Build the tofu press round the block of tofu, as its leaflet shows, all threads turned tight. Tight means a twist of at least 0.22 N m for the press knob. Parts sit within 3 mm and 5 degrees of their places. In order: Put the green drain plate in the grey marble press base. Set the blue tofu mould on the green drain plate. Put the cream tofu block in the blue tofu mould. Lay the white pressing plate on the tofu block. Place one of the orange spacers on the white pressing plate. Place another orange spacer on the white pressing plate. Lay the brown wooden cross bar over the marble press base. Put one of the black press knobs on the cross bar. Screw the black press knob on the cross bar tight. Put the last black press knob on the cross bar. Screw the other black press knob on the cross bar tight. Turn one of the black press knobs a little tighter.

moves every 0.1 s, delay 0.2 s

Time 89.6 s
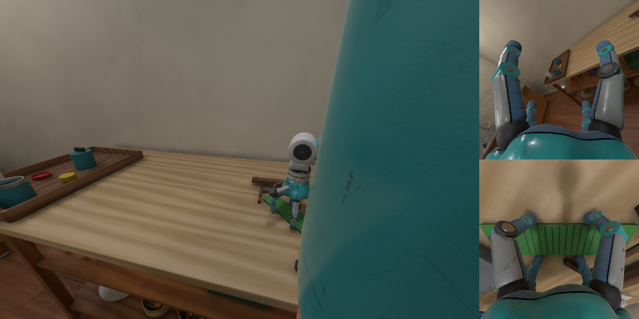C524 R538588345499600500526501597088t500449623i552500623m500550623r449500623e602522314 L402494190489507599599495512126t500573623i573500623m500427623r427500623e455539111 E440523

Rt500503500i495500500m500495500r505500500
Rt500504500i501500500m500499500r501500500
Rt500506500i490500500m500490500r510500500
Rt500513499i478500497m500478497r521500497
Rt500519497i469500494m500469493r530500493
Rt500519497i471500494m500471493
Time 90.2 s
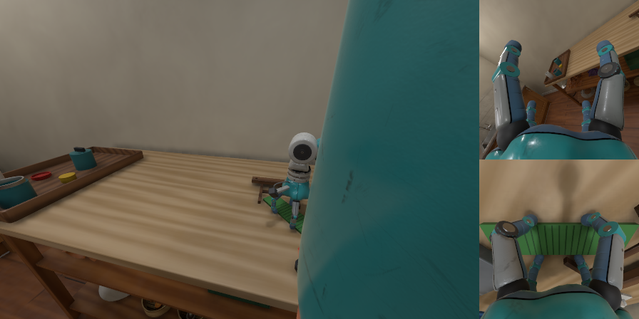C524 R538588345499600500526501597080t500452623i548500623m500546623r454500623e602522314 L402494190489507599599495512126t500573623i573500623m500427623r427500623e455538111 E440523

Rm500472494r527500494
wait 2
R500493500
R500486500
R500478500
R500474500e504492502
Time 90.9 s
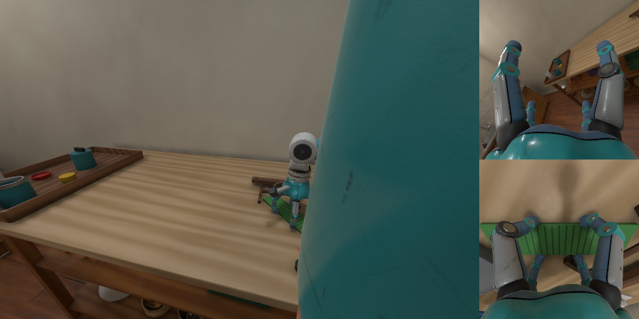C524 R538587345499600500526501597079t500452623i547500623m500545623r455500623e603521315 L402494190489507599599495512126t500573623i573500623m500427623r427500623e455538111 E440523

R501477499
R500483500
R500490500
R500496500
